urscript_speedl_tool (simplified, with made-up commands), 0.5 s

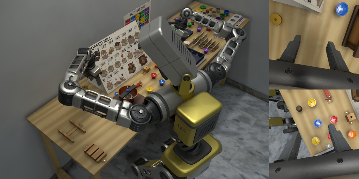R 199 875 1228, -36 89 -27, -59 0 81, 57. L -216 987 1078, 13 98 14, 76 0 -65, 52. Base. Camera 1140, 0 70 71, 100 0 0

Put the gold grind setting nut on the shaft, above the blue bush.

right: speedl(in_tool([0.000, 0.000, 0.000, 0.00, 0.00, 0.00]), a=5)
right: rq_move(124)
left: speedl(in_tool([-0.036, -0.193, 0.139, 0.38, 0.43, -1.13]), a=5)
left: rq_move(134)
set_base([0.000, 0.000, 0.000])
